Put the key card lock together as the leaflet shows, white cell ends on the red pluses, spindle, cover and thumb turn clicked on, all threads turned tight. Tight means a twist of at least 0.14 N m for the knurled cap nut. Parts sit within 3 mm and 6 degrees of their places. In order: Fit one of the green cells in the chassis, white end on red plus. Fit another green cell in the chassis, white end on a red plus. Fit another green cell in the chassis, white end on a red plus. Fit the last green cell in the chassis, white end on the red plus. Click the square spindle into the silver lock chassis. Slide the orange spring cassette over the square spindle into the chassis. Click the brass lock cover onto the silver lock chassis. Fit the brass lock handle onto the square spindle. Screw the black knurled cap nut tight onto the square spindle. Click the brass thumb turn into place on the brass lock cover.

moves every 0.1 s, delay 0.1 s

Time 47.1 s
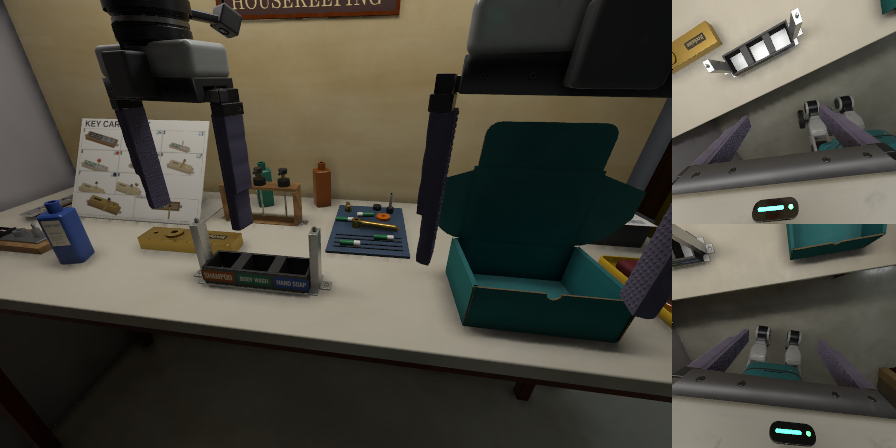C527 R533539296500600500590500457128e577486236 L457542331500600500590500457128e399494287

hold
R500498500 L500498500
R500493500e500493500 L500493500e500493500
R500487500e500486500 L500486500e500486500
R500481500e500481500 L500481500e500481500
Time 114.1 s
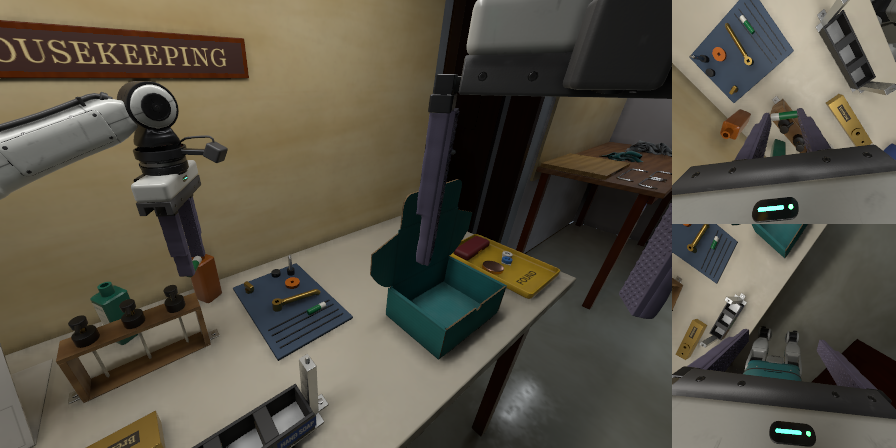C527 R534539296500600500590500457128e577486236 L434580360500600500510500401049e388536305

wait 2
B500500501
B499500505
B498500514
B496500525
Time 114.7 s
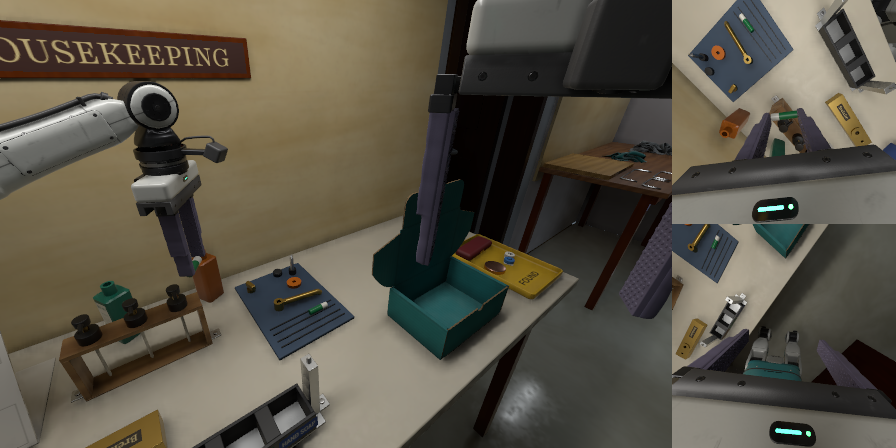C527 R534539296500600500590500457128e577486236 L434580360500600500510500401049e388535305

L499500500500499500500 B495500536
R499500500 B493500545
R499500500 L499500499 B492499554
R499500500 B491499561
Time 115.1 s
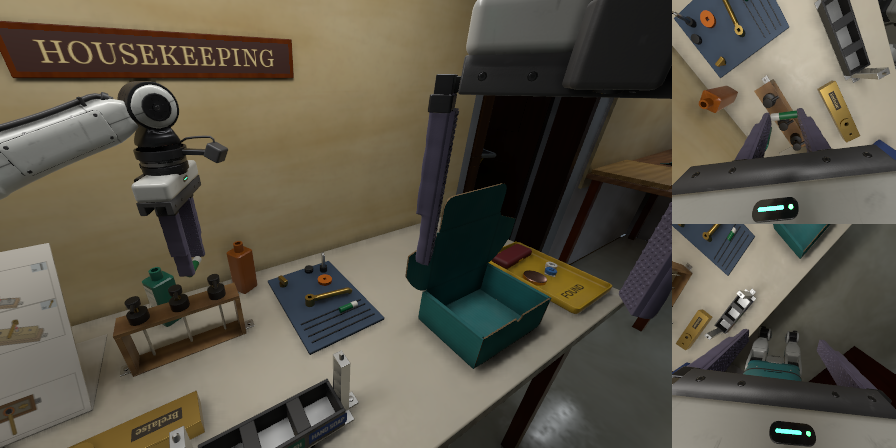C527 R533539296500600500590500457128e578486235 L433580360500600500511500401049e390535307

L499499499 B490499567
B490500572
R499500500 L499500500 B489500576
B489499578
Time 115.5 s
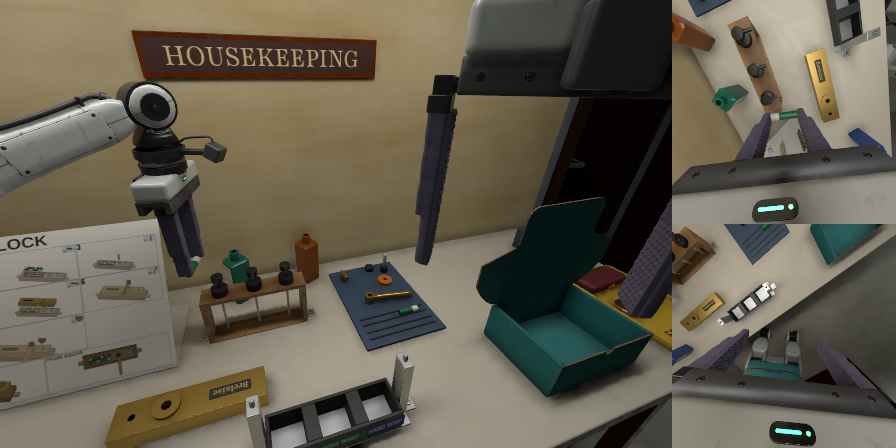C527 R533539296500600500590500457128e578486235 L433580360500600500511500401049e390536308

B488499579
B488499579
B489499577
B490499573
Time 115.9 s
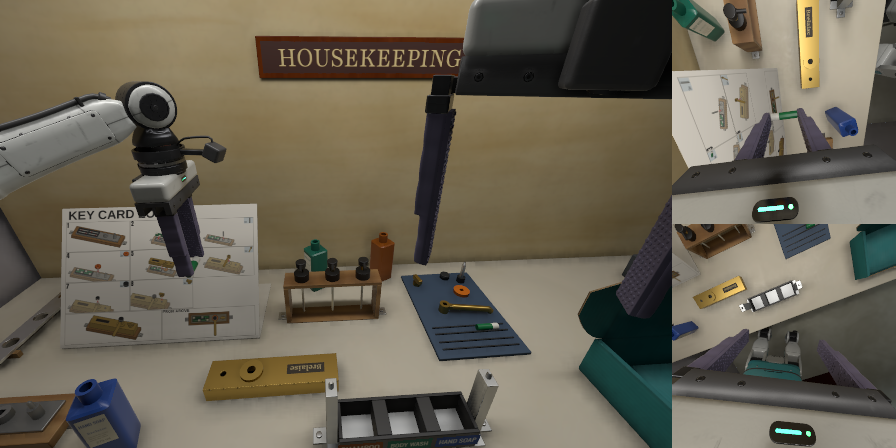C527 R533539296500600500590500457128e578486235 L433580360500600500511500401049e390536308

B490499568
B491500562
B492500555
B493500547
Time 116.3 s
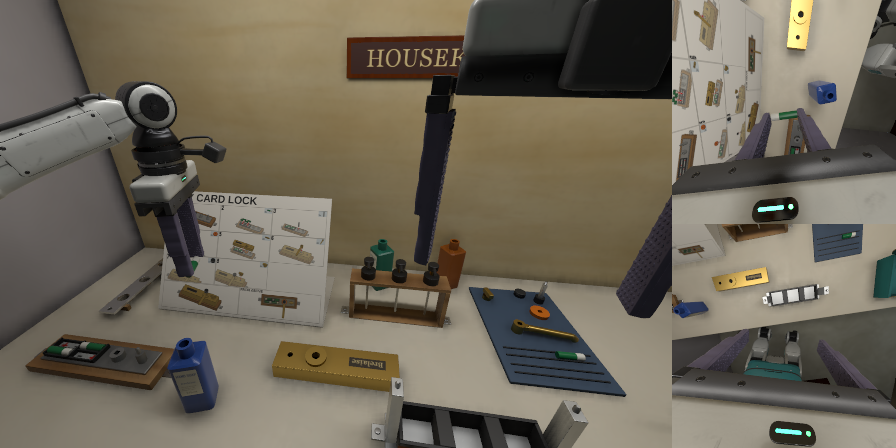C527 R533539296500600500590500457128e578486235 L433580360500600500511500401049e390536307

R501500500 B494500538
L501499500 B496500528
R501500500 B498500518
L502500501 B499500508
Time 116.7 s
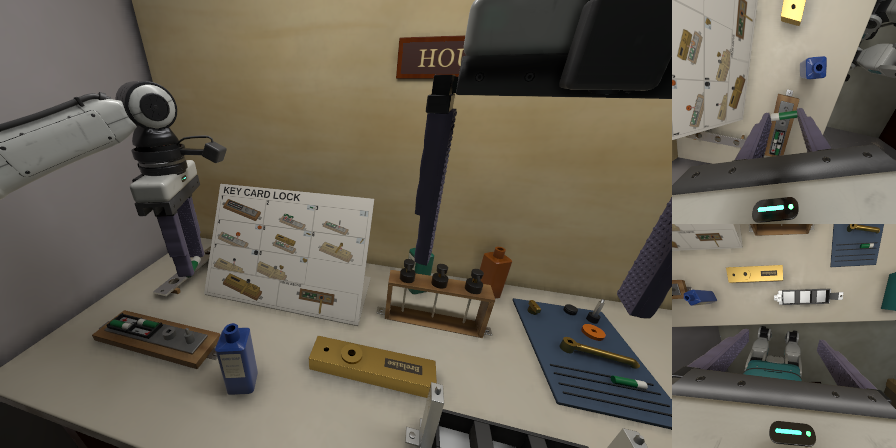C527 R533539296500600500590500457128e577486236 L433580360500600500511500401049e388536305

R502500500
hold
hold
hold
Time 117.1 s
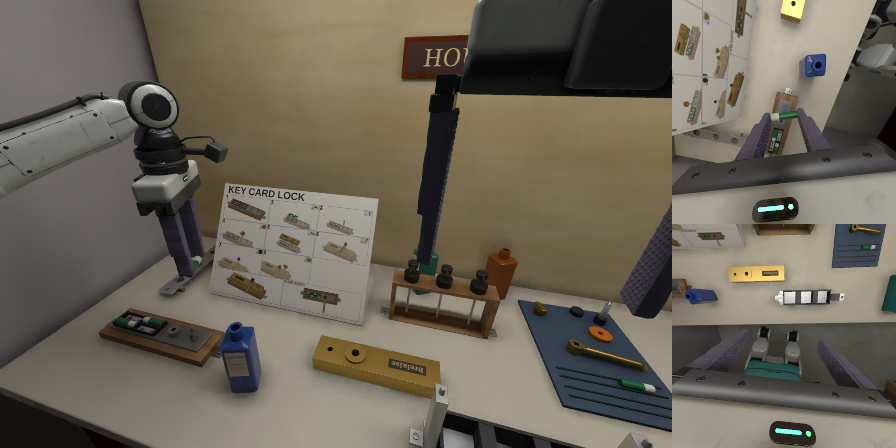C527 R534539296500600500590500457128e577486236 L434580360500600500511500401049e388535305

L496492501500498500500
L492487502500494500500
L484494504500489500500
L475507507500484500500
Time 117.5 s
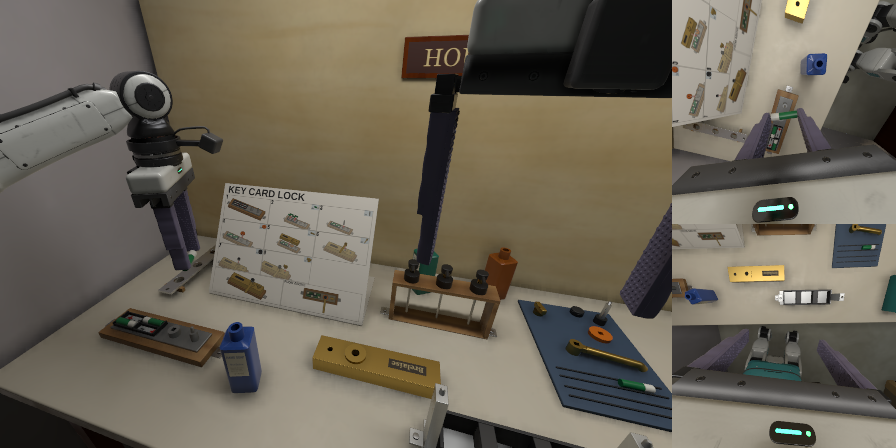C527 R534539296500600500590500457128e577486236 L431577361500600500517500401049e388535305

L471515508500481500500
L471518508500481500500
L472520508500481501500
L472521508500481501500
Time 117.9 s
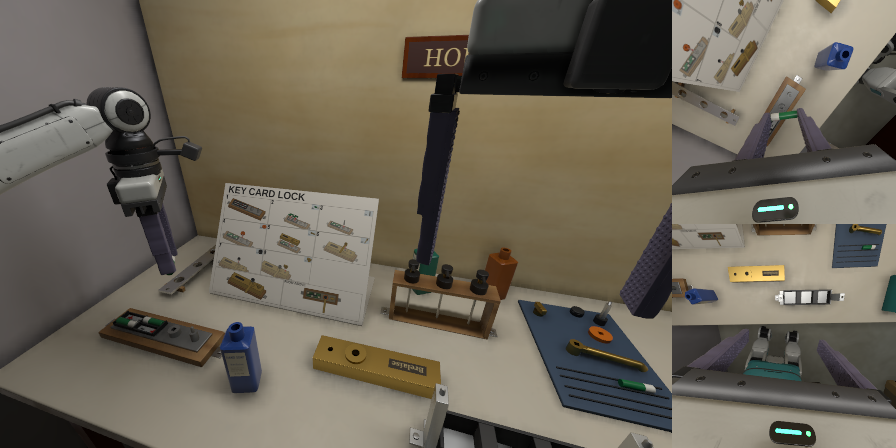C527 R534539296500600500590500457128e577486236 L419583364501600500544500410049e384538302

L471521508500481500500
L471521507500482500500
L471521507501482500500
L472521508501481500500
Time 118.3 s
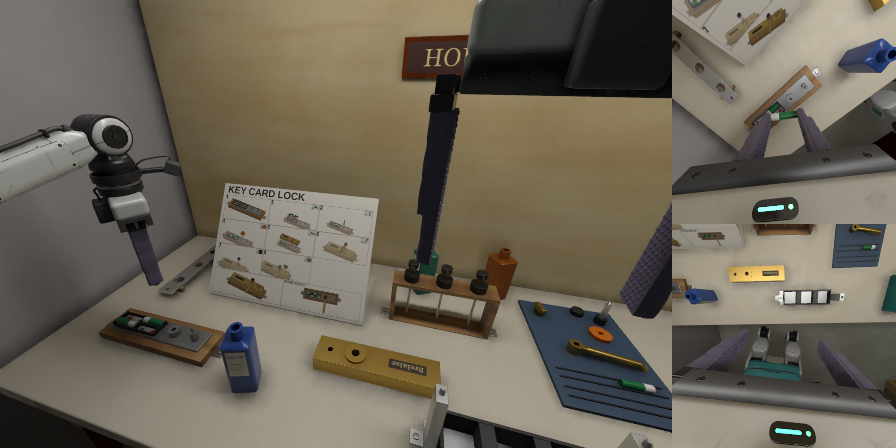C527 R534539296500600500590500457128e577486236 L406593367500600499567499426049e382541299

L472522508500481501500
L472523508500481501500
L472525508500482500500
L473527508501482500500
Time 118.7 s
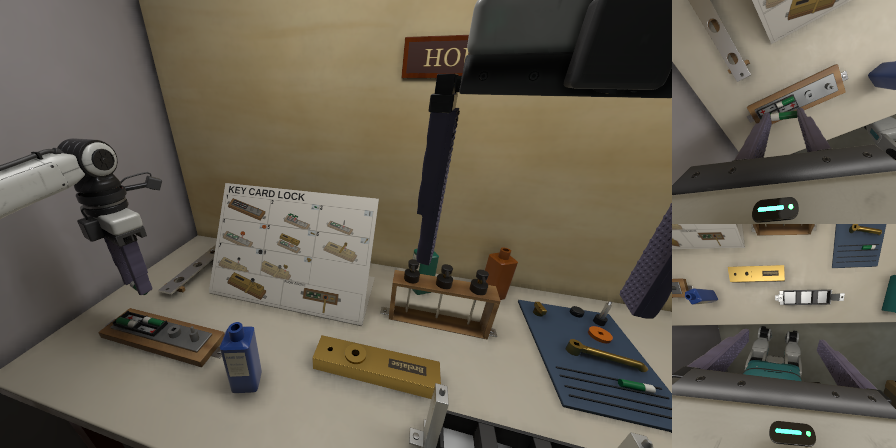C527 R534539296500600500590500457128e577486236 L394603371500600499586500448049e380544298

L475530507501483501500
L478531506500486501500
L486527504500491500500
L494521502501495500500e502500501
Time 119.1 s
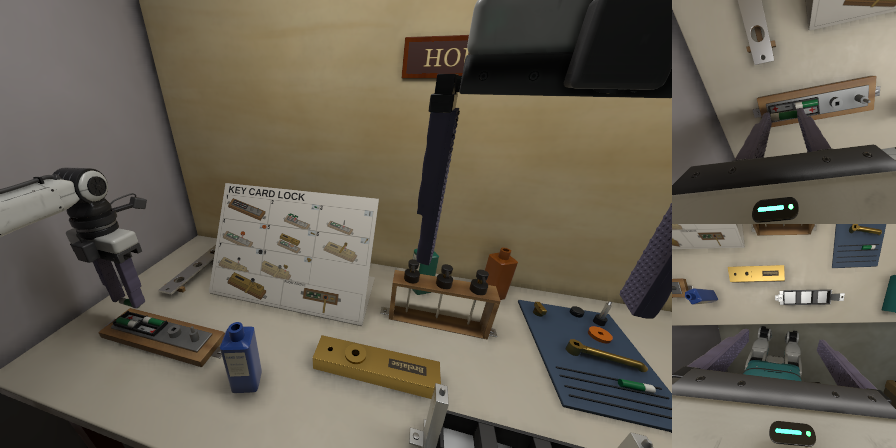C527 R534539296500600500590500457128e577486236 L384616374500600499595500470049e381546299

L498511501
L500503500
hold
hold
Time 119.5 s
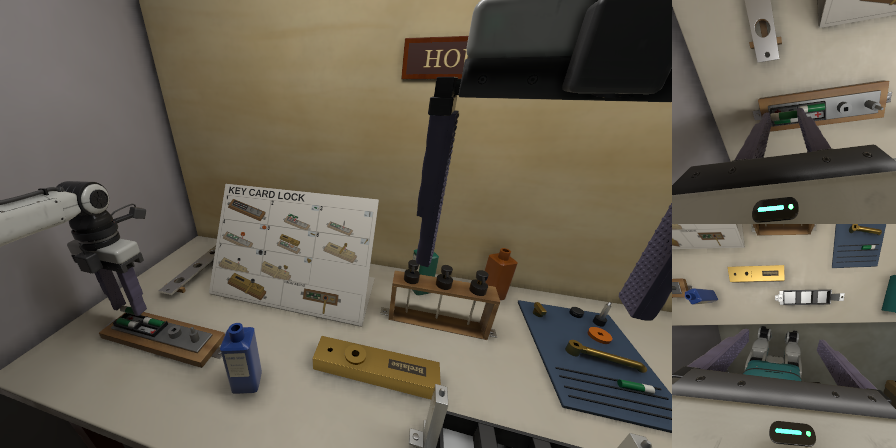C527 R534539296500600500590500457128e577486236 L383621374500600500596500472049e381546299

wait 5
L501499501
hold
hold
hold
L500504499
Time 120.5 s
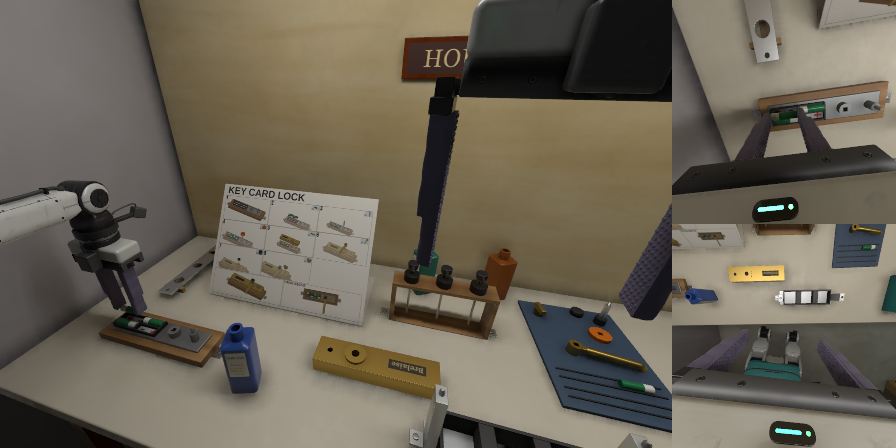C527 R534539296500600500590500457128e577486236 L383620374500600500596500472049e381546299

L500507498500501500500
L500509498
L500508499500500499510
L500505500
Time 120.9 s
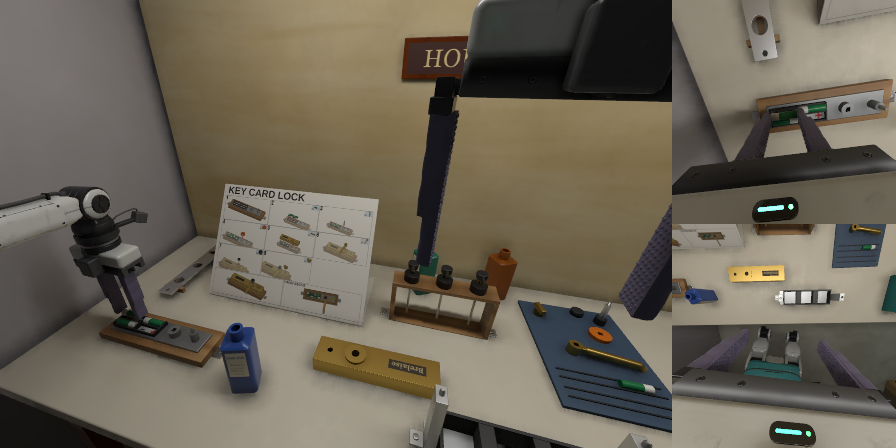C527 R534539296500600500590500457128e577486236 L383623374500600500596500471049e381547299

hold
hold
hold
hold
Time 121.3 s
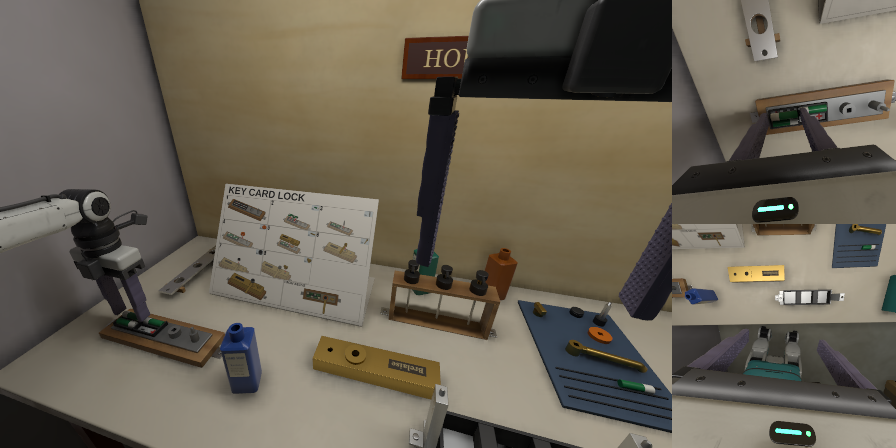C527 R534539296500600500590500457128e577486236 L383624374501600500596500472059e381547299

L500499500
L500495500
L500491500
L500492500
L500496500
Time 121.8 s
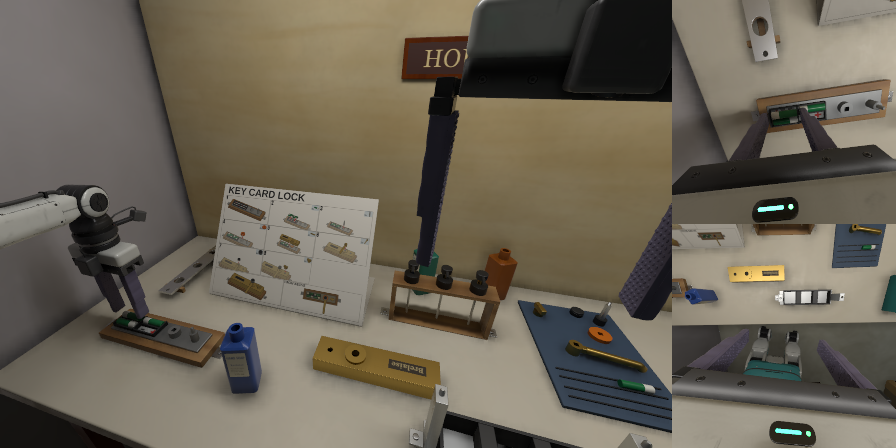C527 R534539296500600500590500457128e577486236 L383622374501600500596500472059e381547299

hold
hold
L500500500500500500471
hold
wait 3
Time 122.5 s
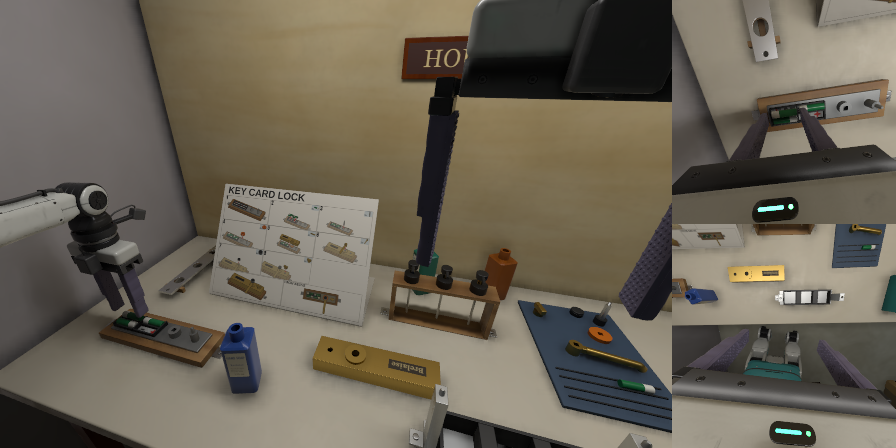C527 R534539296500600500590500457128e577486236 L383621374501600500596500472059e381547299

hold
hold
L500504500
L500507500
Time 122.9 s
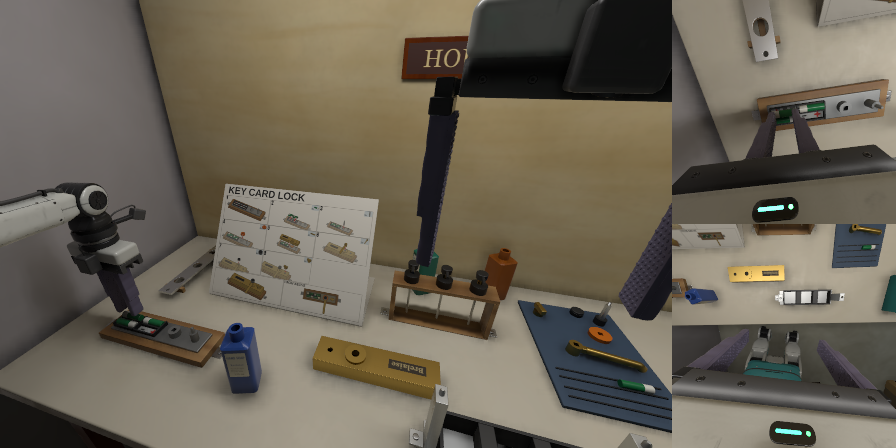C527 R534539296500600500590500457128e577486236 L383621374501600500596500472030e381547299

L500509500
L500510500
L500510500
L500511499
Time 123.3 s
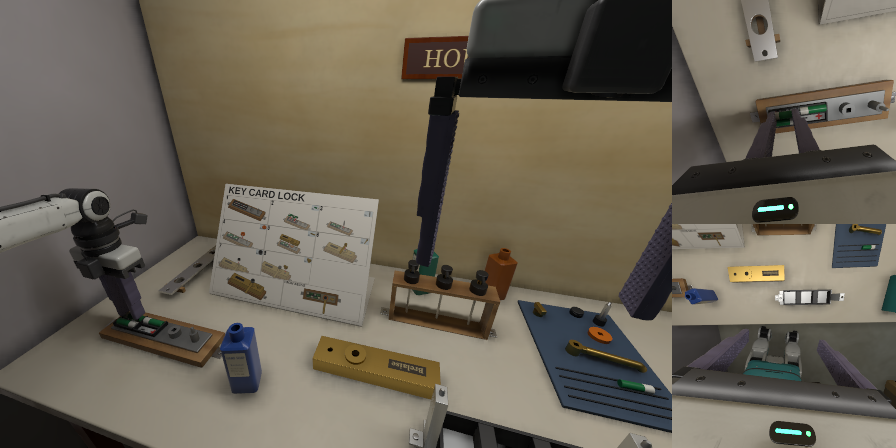C527 R534539296500600500590500457128e577486237 L383624374501600500596500472030e381547299

L499509499
L499508499
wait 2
L499496499
L502483498499500500536
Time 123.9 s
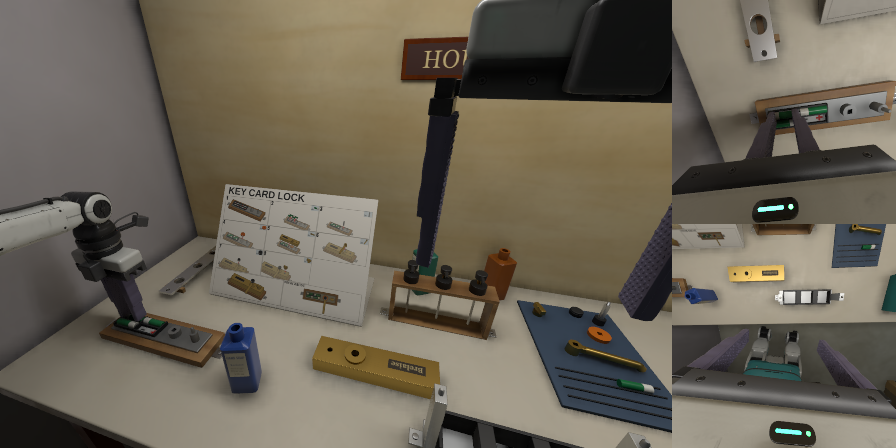C527 R534539296500600500590500457128e577486237 L383625374500600501596500472030e381547300

L514468497500496500500
L527459495500492500500
L537460494500490500500
L542465493499489500500
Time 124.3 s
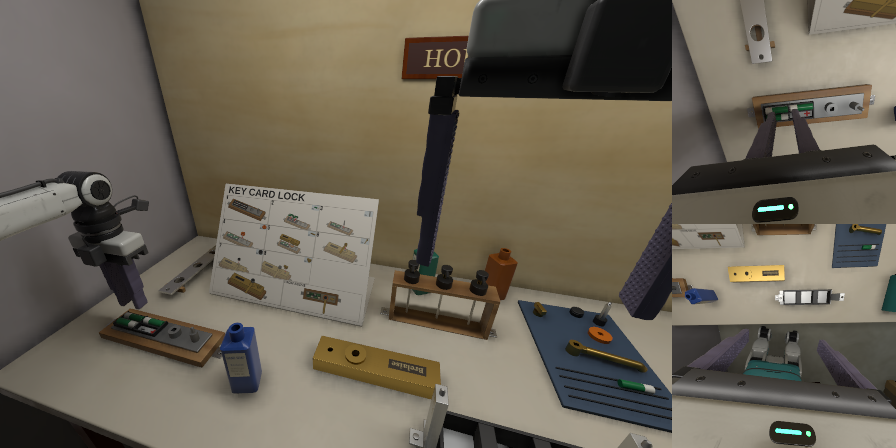C527 R534539296500600500590500457128e577486237 L389613373500600501597500477036e380546298

L544468492499488500500
L546469492499487500500e508490508
L547470492500487499500e509486509
L546471492500487499500e511487511
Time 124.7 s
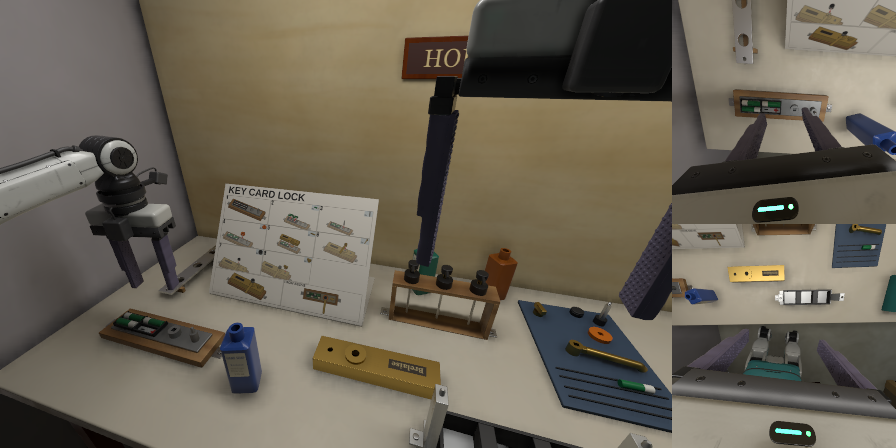C527 R534539296500600500590500457128e577486237 L408598369499600500600501495066e382543300

L545472492499487500500
L542474492499488500500
L532480494500491499500
L521487496500494499500
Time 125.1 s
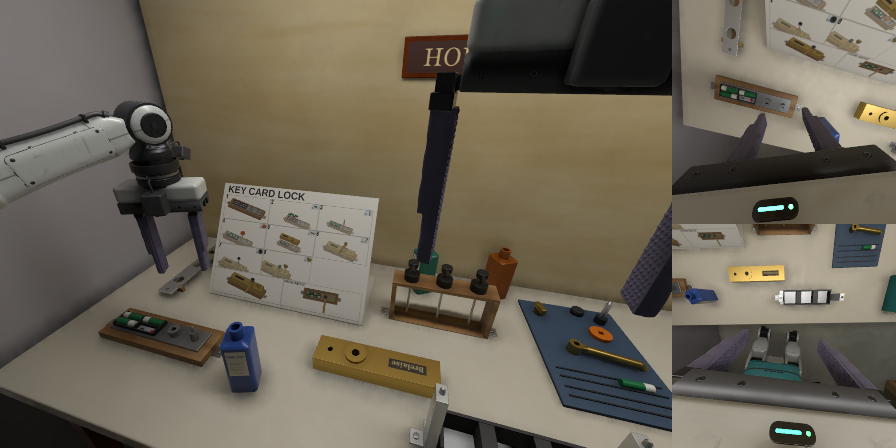C527 R534539296500600500590500457128e577486236 L428586366499600500599501514066e388536305

L511493498499497499500
hold
hold
L499501500500500500500
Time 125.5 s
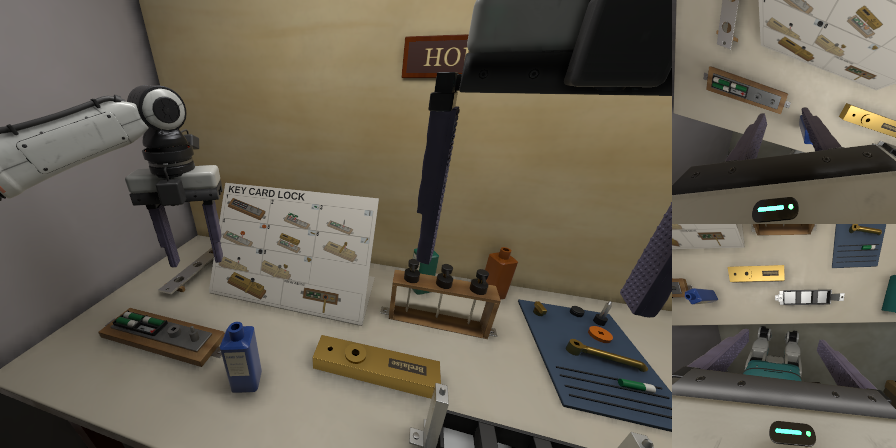C527 R534539296500600500590500457128e577486236 L433582364500600500598500520066e390535307

B500500499
B501500495
B502500486
B504500475
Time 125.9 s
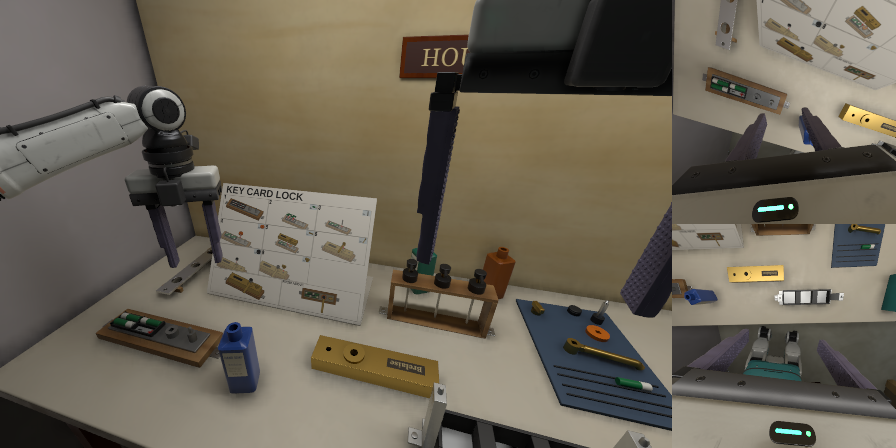C527 R534539296500600500590500457128e577486237 L433582364500600500598500520066e390535306

L502500501 B506500465
R501500500 B508500456
B509499448
R501500500 L501500500 B510499440
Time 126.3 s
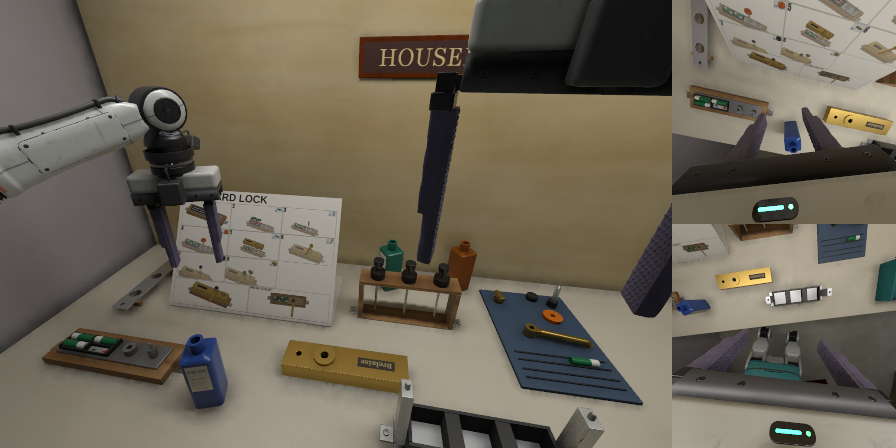C527 R534539296500600500590500457128e577486238 L434582365500600500598500520066e388535304

B511499434
B512500429
B513499425
B513499422
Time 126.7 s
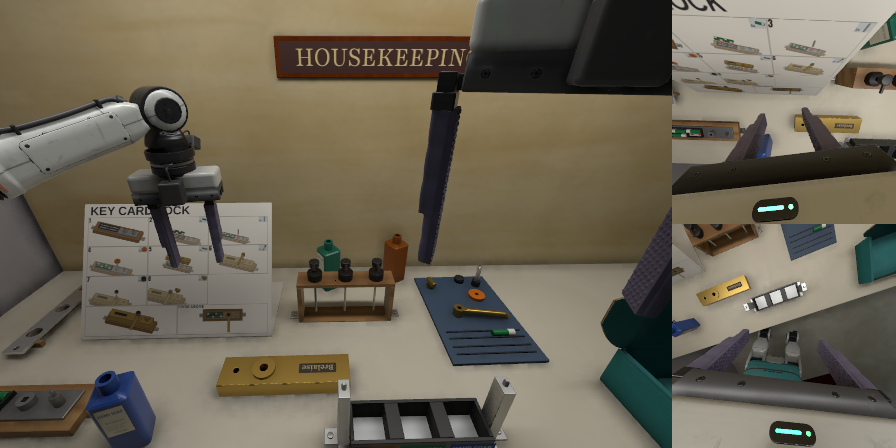C527 R534539296500600500590500457128e577486238 L434582365500600500598500520066e387535303

R501500499 L501500500 B513499421
R501500499 B513499421
B513499422
B513499424
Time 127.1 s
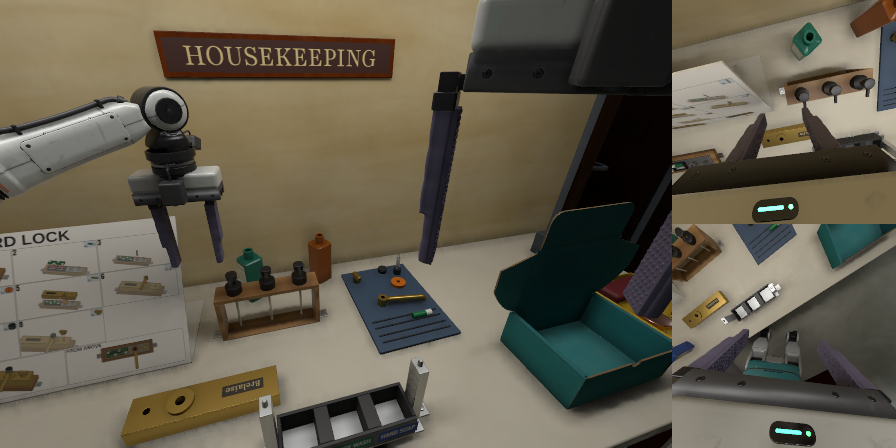C527 R534539296500600500590500457128e577486238 L434582365500600499598500520066e387535303

B512499429
B511499434
B510500441
B509500448
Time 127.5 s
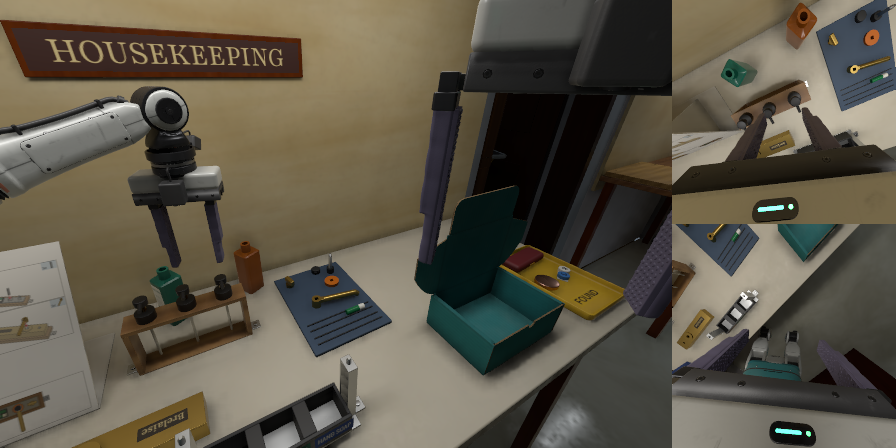C527 R534539296500600500590500457128e577486238 L434582365500600499598500520066e388535304

R499500500 L499500500 B507500457
B505500466
L499499499 B504500475
R499500500 B503500485
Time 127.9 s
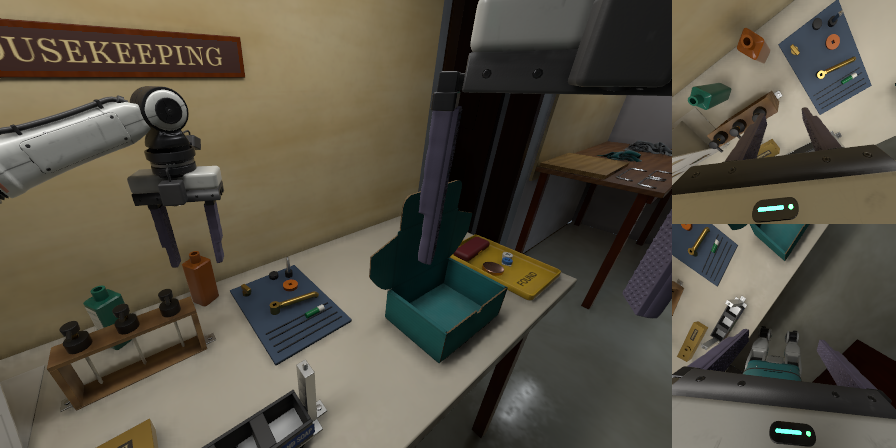C527 R534539296500600500590500457128e577486237 L434582365500600500598500520066e389535306

R499500501 L498500500
hold
hold
hold
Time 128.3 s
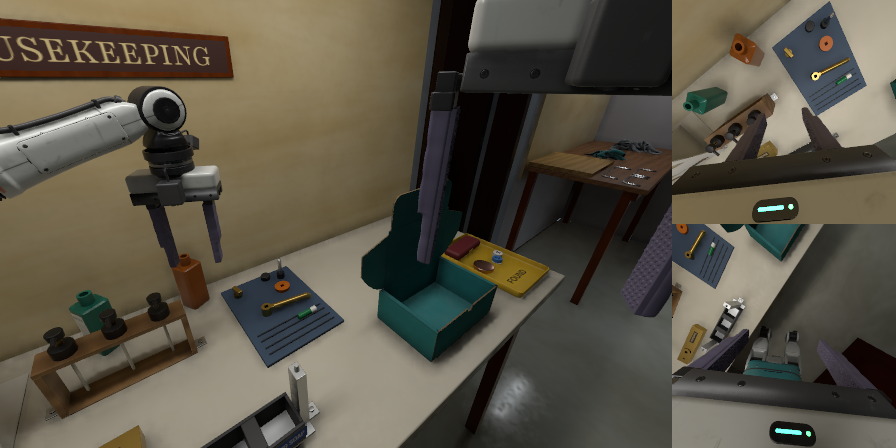C527 R534539296500600500590500457128e577486236 L433582365500600500598500520066e390535307

hold
L510507504500497500500
L522515508500494500500
L534522512500491500500
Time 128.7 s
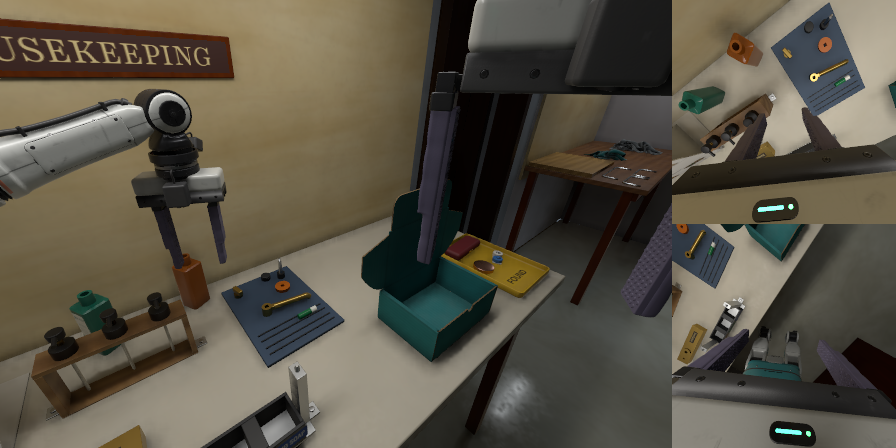C527 R534538296500600500590500457128e577486237 L436584366500600500597500523066e391535308

L541527514500489500500
L544529515500488500500
L545529516501488500500
L545529516501488500500
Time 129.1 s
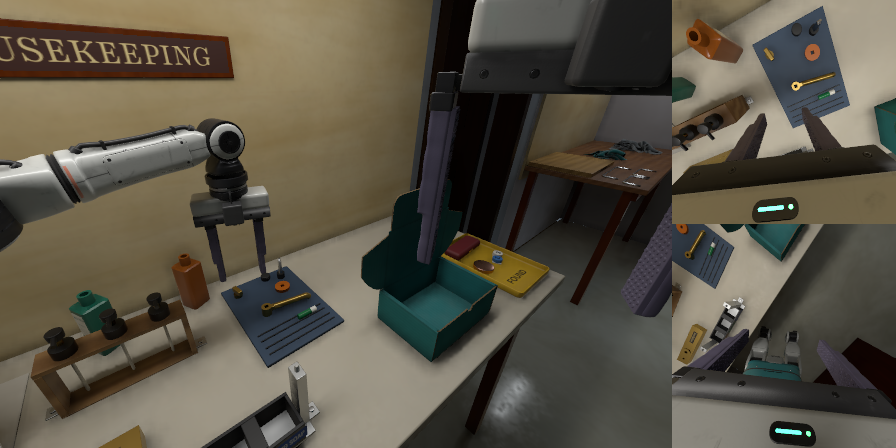C527 R534539296500600500590500457128e577486236 L454596372499600499592501539066e402535316

L543529516501488499500e537504518
L540529515501489499500
L537530513501490499500
L532531511501492500500
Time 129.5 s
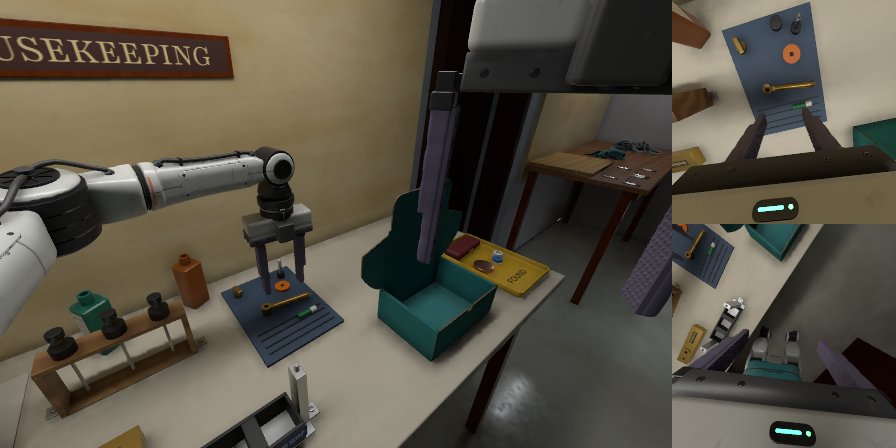C527 R534538296500600500590500457128e577486236 L472609378500600499584501554066e418537324

L526531510501494500500
L516527506501496499500
L507521503500498499500
L502511502
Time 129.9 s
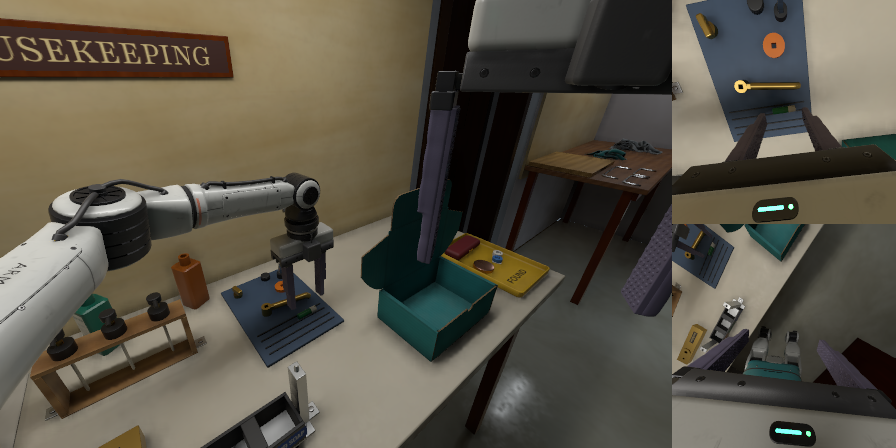C527 R534538296500600500590500457128e577486236 L482621381500600499579501561066e430544327

L501504501
L500500500501500500500
hold
hold
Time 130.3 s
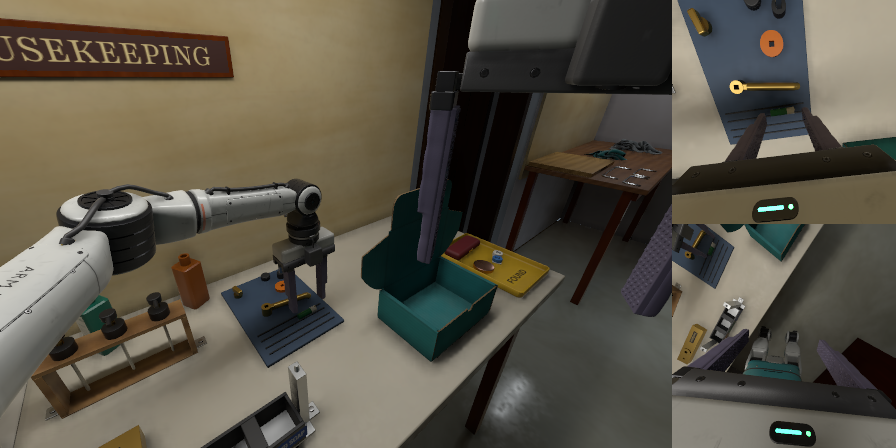C527 R534538296500600500590500457128e577486236 L482623381500600500579500561066e431545327

hold
hold
L499507499
L498513499500499500500
L498515499
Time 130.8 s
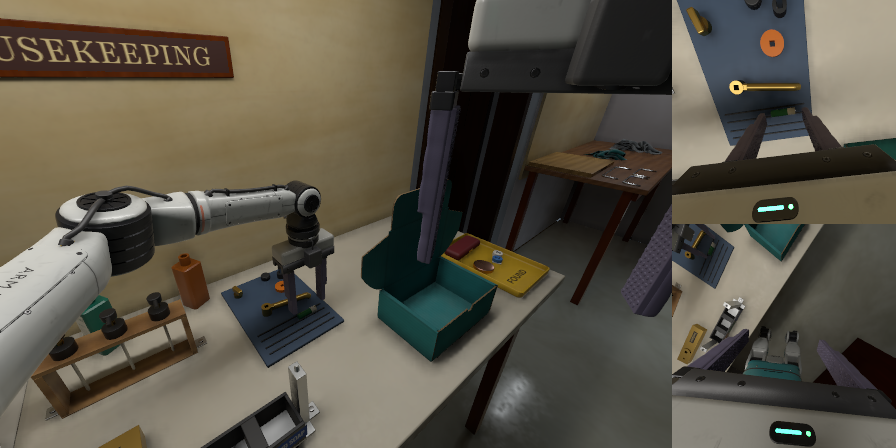C527 R534538296500600500590500457128e577486237 L482625381500600500579500561066e431546327

L500513500
L500508500e502501501
Le500498500
hold
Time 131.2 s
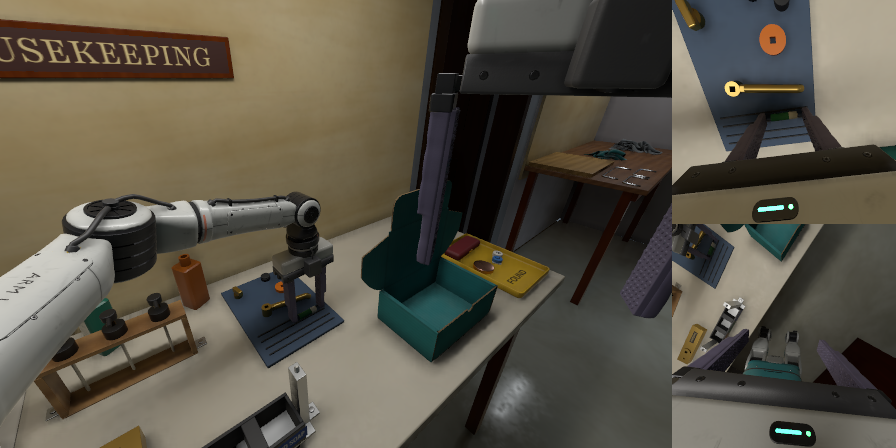C527 R534539296500600500590500457128e577486236 L482630381500600500579500562066e431548327

L500500500500500500479
L500500500
hold
hold
hold
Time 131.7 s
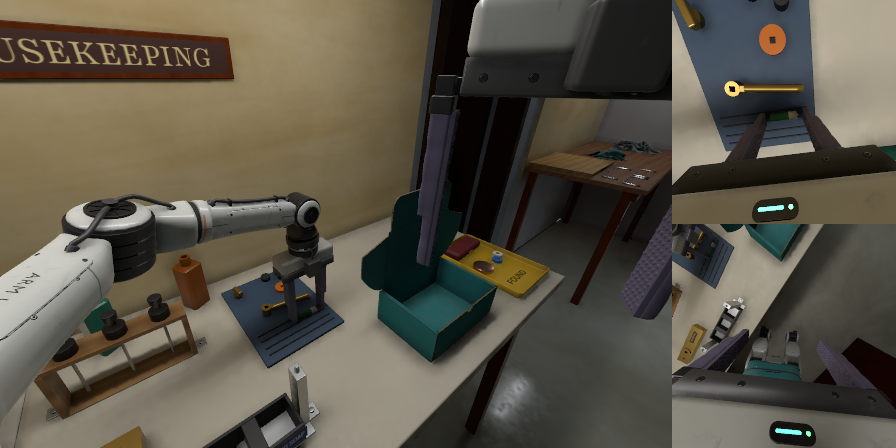C527 R534539296500600500590500457128e577486236 L482630381500600500579500562061e431548327

hold
L500498500
L499489500
L496479499500501500500
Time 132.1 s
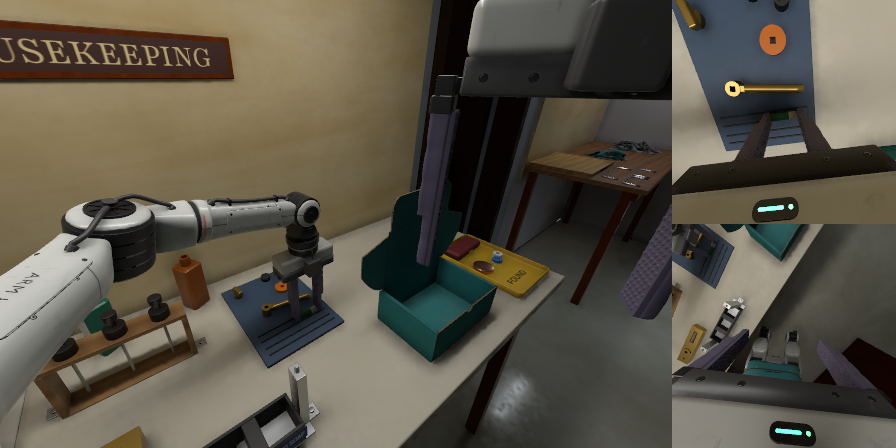C527 R534539296500600500590500457128e577486236 L482629381500600500579500562049e431548327

L487469498500504500500
L478462496500506500500
L472460495499507500500e475480492
L468462495499508500500
